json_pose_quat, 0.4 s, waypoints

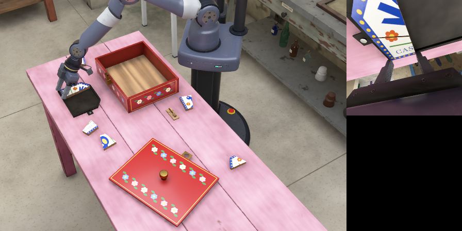R 402 -589 27, 37 -39 -84, 74 67 2, 57. Base. Camera 1728 186 1363, -68 -14 -72, -19 98 -1
{"arm": {"position": [0.402, -0.589, 0.027], "rotation": [0.259, 0.391, 0.877, -0.105], "gripper": 0.057}, "base": [0.000, 0.000, 0.000]}

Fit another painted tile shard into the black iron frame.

{"arm": {"position": [0.402, -0.591, 0.026], "rotation": [0.259, 0.391, 0.877, -0.106], "gripper": 0.071}}
